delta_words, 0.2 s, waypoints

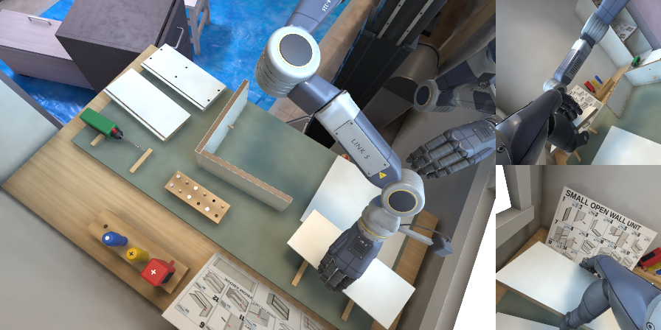R 278 663 12, 19 97 -12, -67 4 -74, 96, tips 15 -13 122, 21 106 124, 4 105 125, -12 105 121, -28 100 104. L 410 544 228, -47 85 -23, 80 53 29, 33, tips 15 -23 124, 21 -71 125, 4 -71 125, -13 -71 122, -27 -74 109. Base. Camera 840, 7 93 35, 100 -7 0

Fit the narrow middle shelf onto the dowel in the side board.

R left 12 up 36 away 24 tipaway 4 cw 8 tipright 11 close 7t499525504i500483504m500492501r500493502l500501501 L left 14 up 8 near 3 cw 1 open 1t500500500i500500500r500500500l500500500 B500500500
